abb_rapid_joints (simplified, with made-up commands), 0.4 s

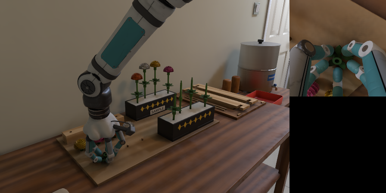R joints -5 58 79 -12 41 -28, 702 24 27, 6 -13 -99, 74 67 -4, 33, tips 0 -25 147, 23 -7 146, 15 20 146, -14 20 147, -23 -8 146. Torso joints 702. Base. Camera 278 477 441, 49 -80 -34, -86 -51 -2
MoveAbsJ [-5.0,57.9,78.6,-11.6,41.0,-28.5], v10, fine, tool0;
g_MoveTo 33.1;
Set_thumb [0.0,-24.6,146.6];
Set_index [23.0,-7.3,146.3];
Set_middle [14.5,19.9,146.3];
Set_ring [-14.4,19.6,146.6];
Set_little [-23.3,-7.9,146.3];
Set_torso [702.5];
Set_base [0.0,0.0,0.0];

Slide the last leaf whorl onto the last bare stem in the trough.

MoveAbsJ [-4.6,57.8,78.6,-9.9,41.0,-30.1], v20, fine, tool0;
g_MoveTo 28.0;
Set_thumb [0.0,-20.6,146.5];
Set_index [20.0,-6.3,146.3];
Set_middle [12.5,16.9,146.3];
Set_ring [-12.4,16.6,146.6];
Set_little [-20.3,-6.9,146.3];
Set_base [0.0,-0.1,0.0];
